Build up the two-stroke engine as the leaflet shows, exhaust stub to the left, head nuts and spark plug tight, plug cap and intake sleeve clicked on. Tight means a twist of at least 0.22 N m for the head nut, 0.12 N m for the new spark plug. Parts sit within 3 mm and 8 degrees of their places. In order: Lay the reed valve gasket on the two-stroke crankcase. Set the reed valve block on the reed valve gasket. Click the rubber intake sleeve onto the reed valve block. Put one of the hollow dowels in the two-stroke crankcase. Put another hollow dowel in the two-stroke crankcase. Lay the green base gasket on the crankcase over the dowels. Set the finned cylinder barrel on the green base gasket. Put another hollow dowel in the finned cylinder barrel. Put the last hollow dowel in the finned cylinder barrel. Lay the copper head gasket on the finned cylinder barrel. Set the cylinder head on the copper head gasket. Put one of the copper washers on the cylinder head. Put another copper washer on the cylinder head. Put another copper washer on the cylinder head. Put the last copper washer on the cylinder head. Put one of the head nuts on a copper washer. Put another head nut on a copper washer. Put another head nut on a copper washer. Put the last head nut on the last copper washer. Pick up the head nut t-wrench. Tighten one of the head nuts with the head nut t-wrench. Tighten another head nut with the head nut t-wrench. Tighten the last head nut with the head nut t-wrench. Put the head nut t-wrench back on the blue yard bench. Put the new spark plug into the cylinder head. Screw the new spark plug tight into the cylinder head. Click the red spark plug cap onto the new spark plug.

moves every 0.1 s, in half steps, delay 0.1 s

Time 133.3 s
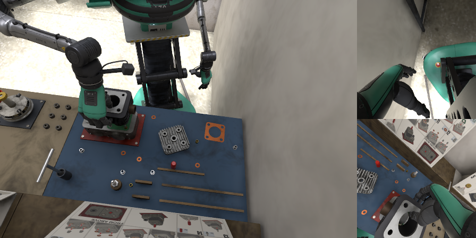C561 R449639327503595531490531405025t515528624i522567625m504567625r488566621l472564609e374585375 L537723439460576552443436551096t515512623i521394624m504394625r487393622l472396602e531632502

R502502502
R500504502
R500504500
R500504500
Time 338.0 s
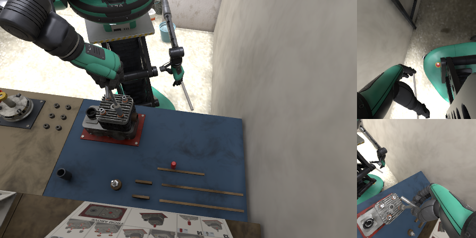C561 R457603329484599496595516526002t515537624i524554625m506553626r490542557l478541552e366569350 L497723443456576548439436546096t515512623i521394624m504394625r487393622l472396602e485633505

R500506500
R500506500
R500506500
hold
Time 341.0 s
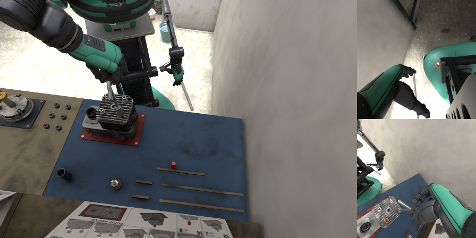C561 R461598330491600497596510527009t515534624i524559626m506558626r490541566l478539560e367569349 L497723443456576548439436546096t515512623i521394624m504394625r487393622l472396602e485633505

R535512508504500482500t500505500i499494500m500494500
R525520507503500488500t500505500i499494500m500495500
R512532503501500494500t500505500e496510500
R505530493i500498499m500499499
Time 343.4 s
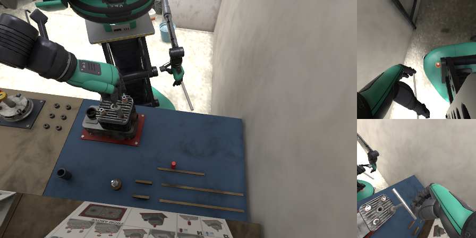C561 R456605320500600500596500527000t515542624i524551625m507550625r490541560l479540555e362575350 L497723443456576548439436546096t515512623i521394624m504394625r487393622l472396602e485633505

R437498549
R467502570t500505498i499497499m499497499
R504500579t501510497i499495499m499496498
R540500567t501511496i499494498m499495497r500501498l500501498
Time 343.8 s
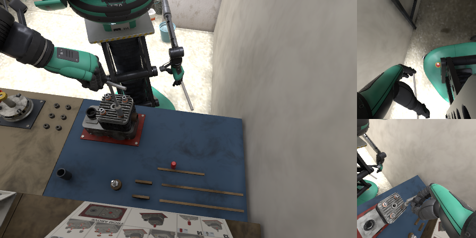C561 R448605333500600499596500527000t515542624i523550625m506549625r490541560l479540555e351576356 L497723443456576548439436546096t515512623i521394624m504394625r487393622l472396602e485633505

R565500544m500496498r500501497e535486480
R577502512m500496498l500501498e558486469
R576500475i498495498r500501498l500501498e571486467
R555500444t500506498i498497499m500498499r500501498l500501498
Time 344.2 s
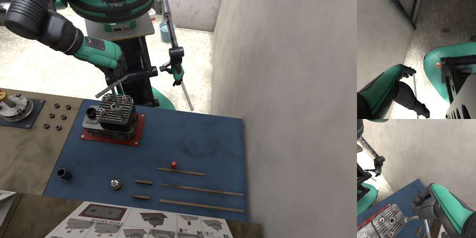C561 R463605336500600500596501527000t515543624i524550625m506549624r490542557l478542552e362573350 L497723443456576548439436546096t515512623i521394624m504394625r487393622l472396602e485633505

R524500424t500502500i499499500m500499500r500500499l500500499
R485500424r500499501l501499501
R454498436t500503499r500499503l501499503
R430500463l501499503
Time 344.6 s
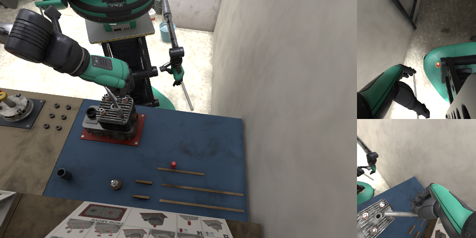C561 R462605322500600500596500527000t515542624i524551626m506550625r490542558l479541552e367575348 L497723443456576548439436546096t515512623i521394624m504394625r487393622l472396602e485633505

R419500500m500499499r500499503e438502527
R431500536l500499502
R452498564m500498499
R486500577t501507497i499495498m500496498
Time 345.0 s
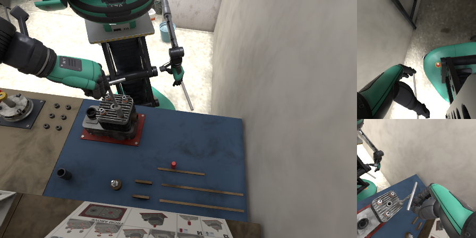C561 R448605327500600499596500527000t515542624i524551626m506550625r490541561l479540555e353576355 L497723443456576548439436546096t515512623i521394624m504394625r487393622l472396602e485633505

R523500575t501511496i499494497m499495497r499501498l500501498
R554500555m499495498r500500497
R575500528i498495498r500501497l501501498e550488472
R578500492r500501498l500501498e565482468
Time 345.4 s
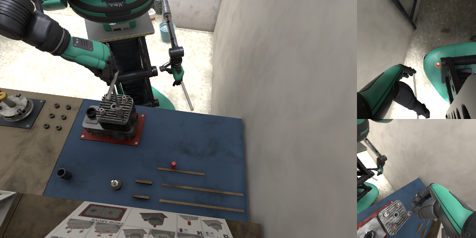C561 R457605339500600499596500527000t515543624i524550625m506549625r490541558l478541553e357575353 L497723443456576548438436546096t515512623i521394624m504394625r487393622l472396602e485633505

R568500458r500501498l500501498
R540502435t500502499i500498499m500500499
R509500427r499500500l501500500
R486500436r500500502l501499502
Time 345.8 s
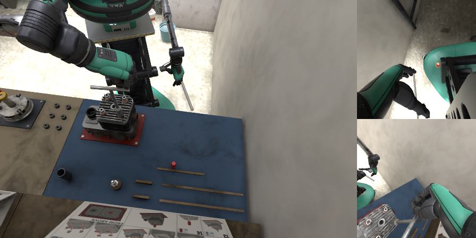C561 R466605327500600500596500527000t516543624i524551625m506550625r490542557l478542551e368574348 L497723443456576548439436546096t515512623i521394624m504394625r487393622l472396602e485633505

R476498453t499504499i499496499m500496499r500499503l501499503
R476502469t499507498i497493498m500496498r500500502l500499501
R482504482t498506498i497491497m500494498r500501499l500500499
Rr500501498
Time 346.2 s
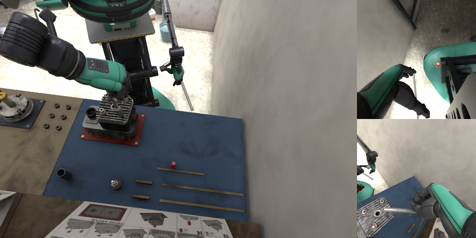C561 R463604322500600500596500527000t518548622i525554627m506550625r490542559l478541553e368575348 L498723443456576548439436546096t515512623i521394624m504394625r487393622l472396602e485633505

Rr500501498l500501498
Rr500501498
Rm499494497
hold
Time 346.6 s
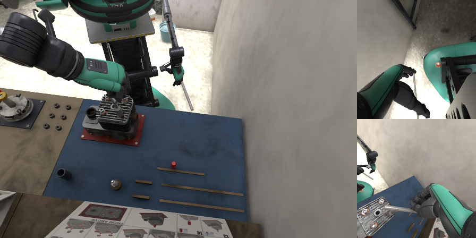C561 R463604322500600500596500527000t518548622i526554627m506549625r490543556l478542551e368575348 L498723443456576548439436546096t515512623i521394624m504394625r487393622l472396602e485633505

R498504498
R509504509
R514492516t499502499i497493498m500497498
R514474518t499494500i499501499m501506500r500498503l501499503e506484501
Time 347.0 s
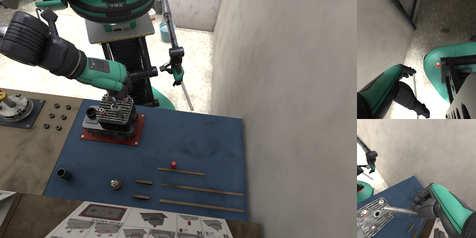C561 R465604323500600500596500527000t517546623i525552626m506547624r490543556l478542551e369575348 L497723442456576548439436546096t515512623i521394624m504394625r487393622l472396602e485633505

R510464515500506500500t499485501i499509499m501515501r500498507l501497505e504478502
R503472510500514500500t498482501i499510499m501518501r500498508l500498504e493484505
R498486504500526500500i500513499m500513501l500499503e483488508
R496496501500538500500r500499503e472484513
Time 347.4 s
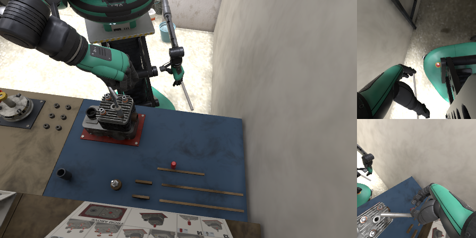C561 R466599326500600500599500517019t515529624i524562625m507564625r490541564l478539556e367571349 L497723443456576548439436546096t515512623i521394624m504394625r487393622l472396602e485633505

R494498501500548500500l500500502
R494498503500558500500r500500501
R493500505500564500500l500500502
R491498505498566500500
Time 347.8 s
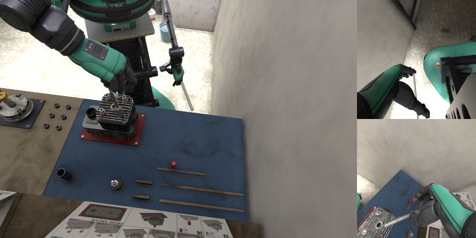C561 R465599326500600500597500476024t515527624i524566626m507566625r490540566l478539558e361567352 L497723443456576548439436546096t515512623i521394624m504394625r487393622l472396602e485633505

R491500505498568500500
R494500503500568500500l501500501e497468512
R494498503500568500500
R494498503500568500500
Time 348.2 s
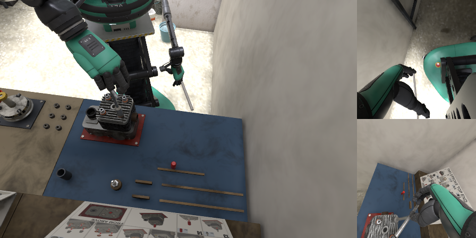C561 R463599327500600500574500433024t515527624i524566626m507566625r490540566l479539559e360561354 L497723443456576548439436546096t515512623i521394624m504394625r487393622l472396602e485633505

R494500503500568500500
R494500503502568500500e534464500
R494498503506566501500
R492498503508566499500
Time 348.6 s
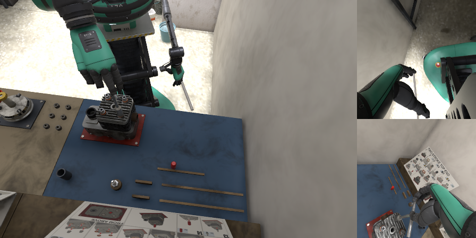C561 R461598327501600502533501406024t515527624i524566626m507566625r490540566l479539560e367554355 L497723443456576548439436546096t515512623i521394624m504394625r487393622l472396602e485633505

R492500503508568499500
R492500501508568501500
R494500503508566501500e547478498
R494500503508566499500
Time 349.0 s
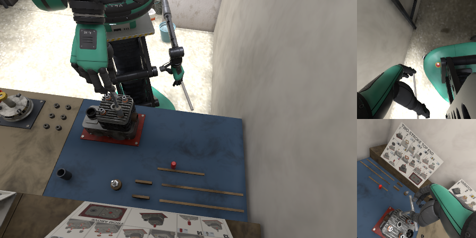C561 R460598328504600506485507401024t515527624i524566626m507566625r490540566l479539560e376550354 L497723443456576548439436546096t515512623i521394624m504394625r487393622l472396602e485633505

R492498503508566499500
R492500503508566499500e543474507
R492500503508560499500e536466515
R494498503506550501500e532466518
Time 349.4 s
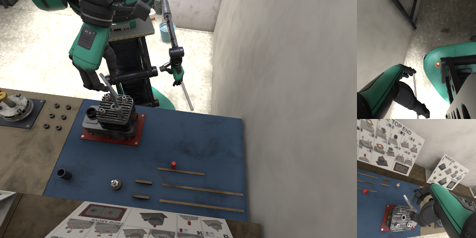C561 R458598329509599509441513420024t515527624i524566626m507566625r490540566l479539560e384545355 L497723443456576548439436546096t515512623i521394624m504394625r487393622l472396602e485633505

R496498503504538500500e526470517
R496498501502528500500
R498500500502516500500e509488507
R498502500502506500500
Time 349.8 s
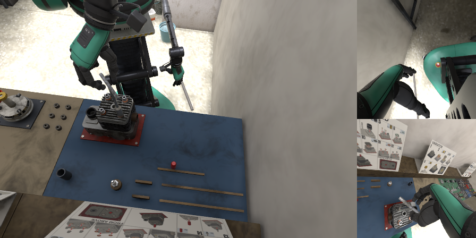C561 R457598329511599509425515435024t515527624i524566626m507566625r490540566l479539560e388541358 L497723443456576548439436546096t515512623i521394624m504394625r487393622l472396602e485633505

hold
R500498500
hold
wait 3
R500506498500506500500
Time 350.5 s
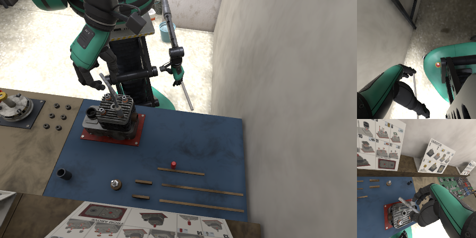C561 R457598329511599509425515435024t515527624i524566626m507566625r490540566l479539560e388541358 L497723443456576548439436546096t515512623i521394624m504394625r487393622l472396602e485633505

R502512496500512500500
R502520496502512498500
R502526498502508498500
R500528500500504500500
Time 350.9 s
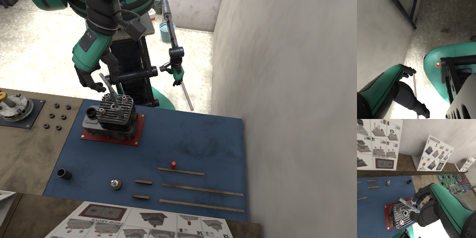C561 R458601329513599509421516441024t515527624i524566626m507566625r490540566l479539560e389542357 L497723443456576548439436546096t515512623i521394624m504394625r487393622l472396602e485633505

R500526500
R500516500
hold
hold
